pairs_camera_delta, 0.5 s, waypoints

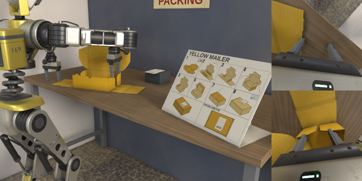R -119 -100 1546, 2 95 31, -35 30 -89, 74. L -537 -71 1724, 0 96 29, -93 -11 36, 78. Base. Camera 438, -1 -96 -29

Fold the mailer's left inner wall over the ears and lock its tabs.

R: position x=+1 y=+13 z=+3 rotation rx=-1.6 ry=-0.2 rz=+0.6 grip=+1 | L: position x=+14 y=-32 z=-16 rotation rx=+3.7 ry=+2.3 rz=-9.5 grip=+2 | base forward=+0 left=+0 turn_left=+0.0
